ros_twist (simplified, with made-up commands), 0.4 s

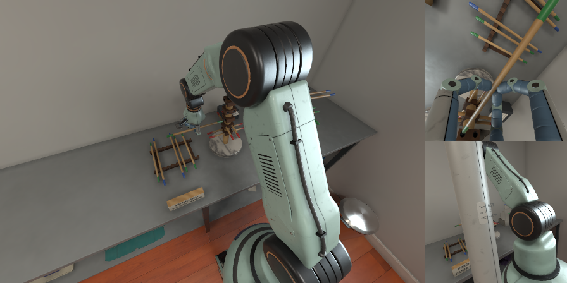R 565 60 221, 17 0 -98, 98 -1 17, 7, tips 0 -16 133, 8 6 131, -7 6 131. Base. Head -22 50. Camera 39 181 766, 59 -24 -77, -38 -93 0

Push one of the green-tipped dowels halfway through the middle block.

twist: {linear: {x: -0.003, y: -0.027, z: -0.003}, angular: {x: -0.01, y: -0.02, z: 0.05}}
gripper: {position: 0.000}
thumb: {thumb_x: 0.000, thumb_y: 0.000, thumb_z: 0.000}
index: {index_x: 0.000, index_y: 0.000, index_z: 0.000}
middle: {middle_x: 0.000, middle_y: 0.000, middle_z: 0.000}
cmd_vel: {linear: {x: 0.000, y: 0.000}, angular: {z: 0.000}}
head: {pan: 0.00, tilt: 0.00}
